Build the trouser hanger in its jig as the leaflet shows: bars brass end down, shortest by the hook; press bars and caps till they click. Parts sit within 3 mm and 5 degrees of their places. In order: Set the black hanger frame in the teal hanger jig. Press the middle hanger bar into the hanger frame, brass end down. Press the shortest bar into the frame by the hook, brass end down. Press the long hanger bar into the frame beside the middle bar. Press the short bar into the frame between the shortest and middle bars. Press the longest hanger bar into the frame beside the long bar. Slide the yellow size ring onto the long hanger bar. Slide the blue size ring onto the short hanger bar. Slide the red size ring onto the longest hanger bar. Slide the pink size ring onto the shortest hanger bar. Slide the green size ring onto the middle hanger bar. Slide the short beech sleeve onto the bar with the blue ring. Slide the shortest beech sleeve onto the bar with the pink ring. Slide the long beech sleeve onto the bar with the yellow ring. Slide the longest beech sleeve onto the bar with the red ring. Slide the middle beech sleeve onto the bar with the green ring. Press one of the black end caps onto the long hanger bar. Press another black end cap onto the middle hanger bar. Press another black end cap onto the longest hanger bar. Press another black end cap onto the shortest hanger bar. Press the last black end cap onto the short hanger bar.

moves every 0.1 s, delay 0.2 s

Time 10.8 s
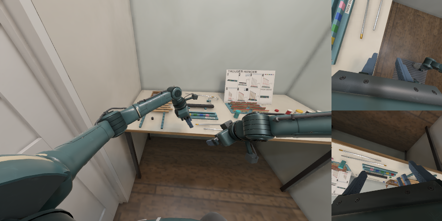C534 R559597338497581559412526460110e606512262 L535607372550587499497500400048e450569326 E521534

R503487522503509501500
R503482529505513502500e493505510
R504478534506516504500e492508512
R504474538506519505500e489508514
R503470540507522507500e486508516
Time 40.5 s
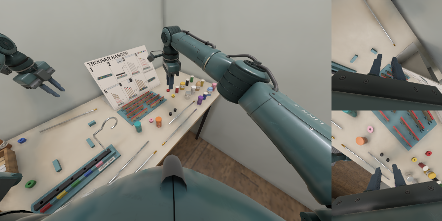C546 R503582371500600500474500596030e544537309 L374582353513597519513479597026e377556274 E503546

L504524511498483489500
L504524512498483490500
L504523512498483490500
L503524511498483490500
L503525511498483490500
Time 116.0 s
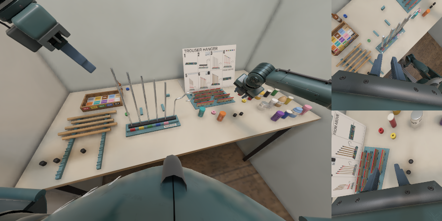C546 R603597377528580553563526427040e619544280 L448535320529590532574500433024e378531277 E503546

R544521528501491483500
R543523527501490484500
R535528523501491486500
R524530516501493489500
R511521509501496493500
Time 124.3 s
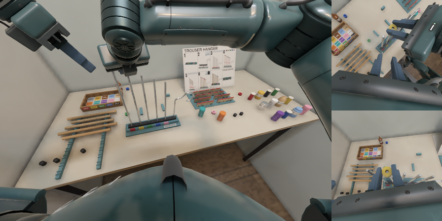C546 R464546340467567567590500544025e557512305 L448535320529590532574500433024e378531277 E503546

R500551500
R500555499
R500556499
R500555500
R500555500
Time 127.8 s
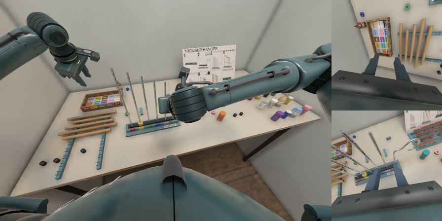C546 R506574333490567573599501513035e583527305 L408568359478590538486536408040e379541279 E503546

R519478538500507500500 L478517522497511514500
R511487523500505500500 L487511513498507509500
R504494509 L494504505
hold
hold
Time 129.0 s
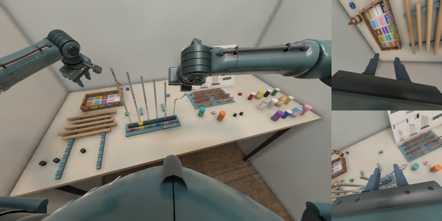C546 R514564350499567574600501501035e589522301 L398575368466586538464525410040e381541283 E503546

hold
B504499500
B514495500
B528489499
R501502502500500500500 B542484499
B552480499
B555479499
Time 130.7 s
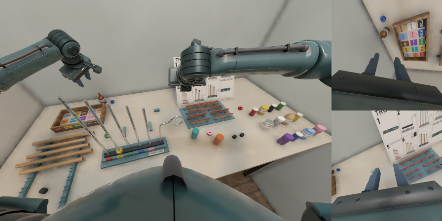C546 R514564350499567574600501501035e589523302 L398575368466586538464525410040e382541283 E503546

hold
L508496517500505505500
L515496532500510509500
L517513536500513512500
L512535529501513513500
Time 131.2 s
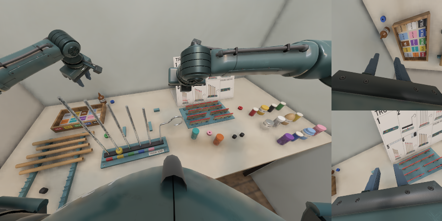C546 R514564350499567574600500501035e589522301 L399575371465585539461525411040e383541285 E503546

L509549522501513514500
L507554517501514514500
L506555514501514514500
L505555512501514513500
L504553510501512511500e511519505
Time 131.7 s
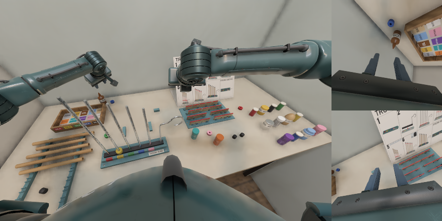C546 R514564350499567574600501501035e589522301 L405591385456576548438513423040e392548293 E503546

L503547507501510509500
L501529503
L501511500500502502500
hold
hold
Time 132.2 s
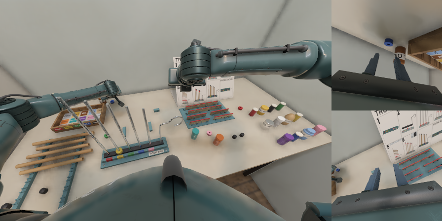C546 R514564350499567574600501501035e589523301 L407615389453568557423502436040e397557295 E503546

L496512506
L492524511
L494528509
L498521503
L501515500
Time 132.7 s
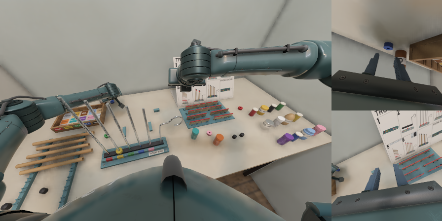C546 R514564350499567574600501501035e589523301 L405620391453568557423501436040e399560297 E503546

L500511500
hold
L500504500
hold
hold
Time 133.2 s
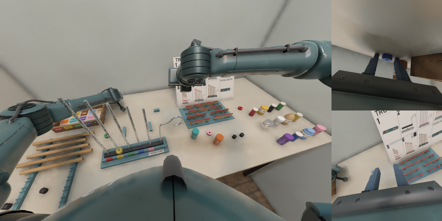C546 R514564350499567574600501501035e589523302 L405627392453567557423501436040e402563298 E503546

L500502500500500500460
L500501500
hold
hold
hold
L500497500499500499500
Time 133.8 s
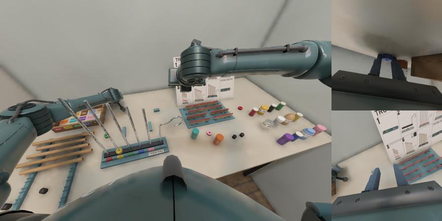C546 R514564350499567574600501501035e589523301 L405627392453567557423501436025e402563297 E503546

L501482498499502498500
L505464495499504496500
L511454488498507493500
L517454481497511491500
L520454477497514491500
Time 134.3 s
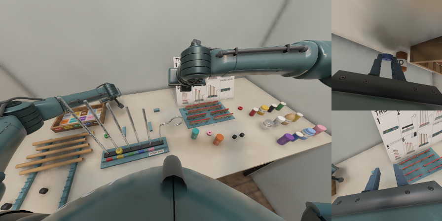C546 R514564350499567574600501501035e589523301 L407617391458569558421503439024e398559296 E503546

L522454476498515491500e472476477
L522454476499516493500
L522454475500516495500
L522453475501517497500
L522454475501517498500
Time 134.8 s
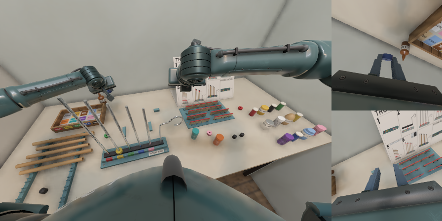C546 R514564350499567574600501501035e589523301 L416596380481575563410513457024e383548285 E503546

L522454476502517499500
L522454476502517500500
L521453475503518501500
L521453475503517502500
L520454475504516503500
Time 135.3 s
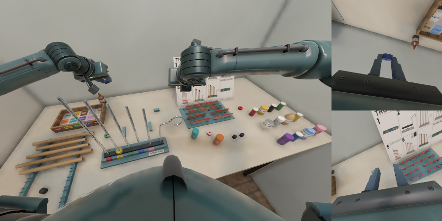C546 R514564350499567574600501501035e589523301 L429570366504573568402516489024e376541275 E503546

L521453475504516504500
L520454475504516505500e498486495
L520454475504516506500e499485497
L518457477505515506500e501486499
L516463480504512505500
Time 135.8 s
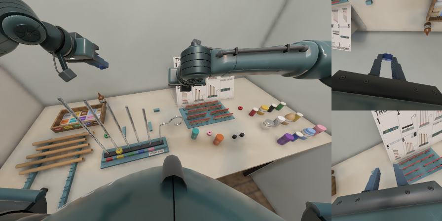C546 R514564350499567574600501501035e589523301 L439545353520569570402508519024e374534270 E503546

L510477488502507503500
hold
L500500500
L500501500500500500500
L500500500
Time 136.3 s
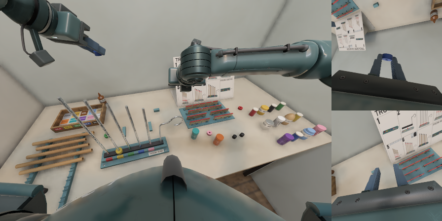C546 R514564350499567574600501501035e589522301 L445533346525567570406501533024e375529271 E503546

B499498502
B499495505
B498491509
B498487512
B497483516
B497480519
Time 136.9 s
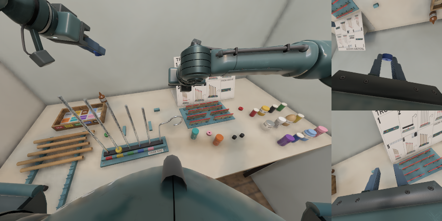C546 R514564350499567574600501501035e589522301 L445533346525567570406501533024e374529271 E503546

B496477522
B496474525
B495470529
B495467531
B495466533
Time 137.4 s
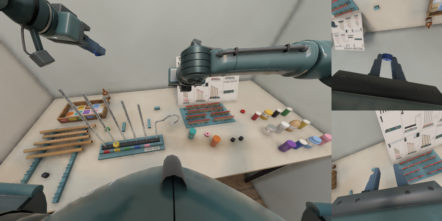C546 R514564350499567574600500501035e589522301 L445533346525567570406501533024e374529272 E503546

B495464535
B495462536
B494460538
B494460538
B494459539
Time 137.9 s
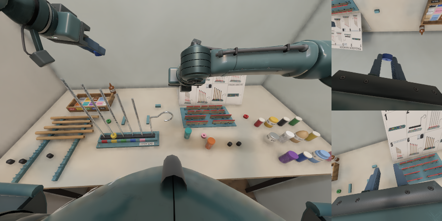C546 R514564350499567574600500501035e588522301 L445533346525567570406501533024e373529273 E503546

B495460539
B495460539
B494460539
B494461537
B494462537
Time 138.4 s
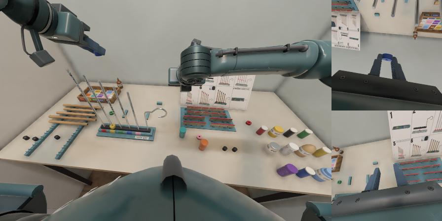C546 R514564350499567574600501501035e588522301 L445533346525567570406501533024e373529273 E503546

B495464535
B495465533
B495467531
B496470528
B496474526
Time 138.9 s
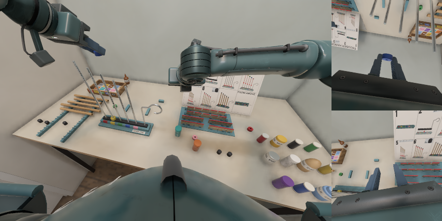C546 R514564350499567574600500501035e588522301 L445533346525567570406501533024e374529272 E503546

B497477522
B497480520
B497484516
B497487513
B498491509
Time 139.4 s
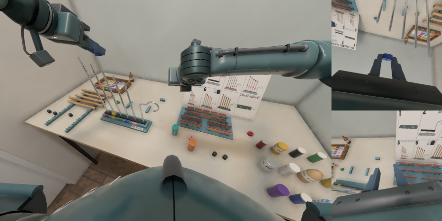C546 R514564350499567574600501501035e589522301 L445533346525567570406501533024e374529272 E503546

B499494505
hold
hold
hold
hold
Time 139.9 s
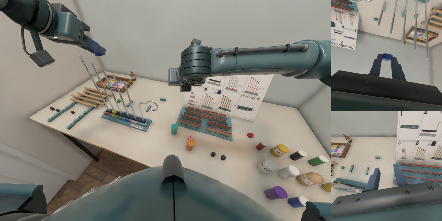C546 R514564350499567574600501501035e589522301 L445533346525567570406501533024e375529271 E503546

hold
L500518500
L500534500
L500540500
L500532500
L500522500
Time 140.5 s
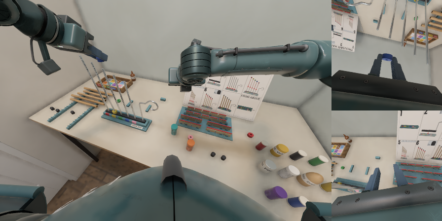C546 R514564350499567574600501501035e589522301 L445540346525567570406501533024e373532269 E503546

L500513500
L500507500
L500504500
hold
hold
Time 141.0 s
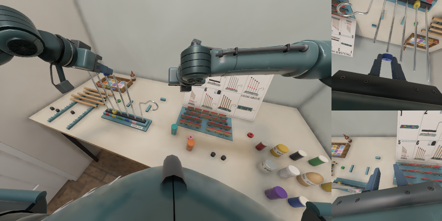C546 R514564350499567574600501501035e589522301 L445550346525567570406501533024e372535267 E503546

hold
L502501506
L504503512
L506504516
L506504515
L503504509
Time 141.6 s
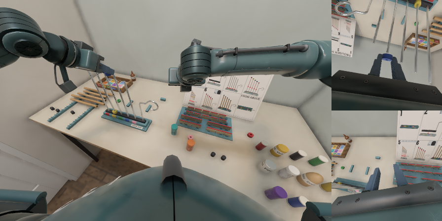C546 R514564350499567574600501501035e589522301 L446551348525567570406501533024e373536269 E503546

L501506503
L499508500
L500509500
L500506500
hold
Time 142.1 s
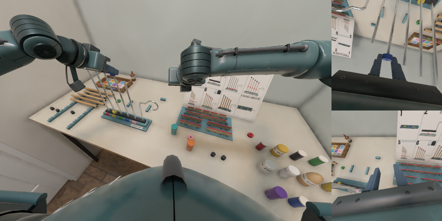C546 R514564350499567574600501501035e589522301 L447554352525567570406501533024e374537271 E503546

hold
hold
L500515500
L500531500
L500546500
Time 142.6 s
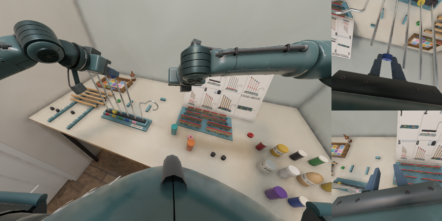C546 R514564350499567574600501501035e589522301 L447556352525567570406501533024e374537271 E503546

L500553500e498513495
L500558499e499514496
L500558499e500515498
L500557499e501516500
L500557500
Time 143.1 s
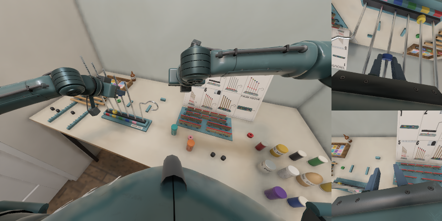C546 R514565350499567574600501501035e589523301 L447582352525567570406502533024e373544269 E503546

L500558500
L500555499
L500543499
L499529499
L500516500
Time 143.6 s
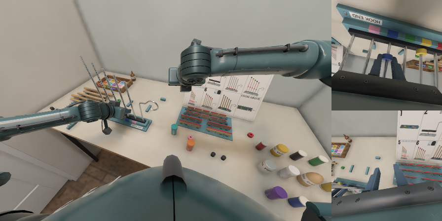C546 R514564350499567574600501501035e589522301 L447610352525567570406502533024e375553270 E503546

L500510500
hold
hold
R503500493498506504505 L500502500499500500511
R506499486495512509500
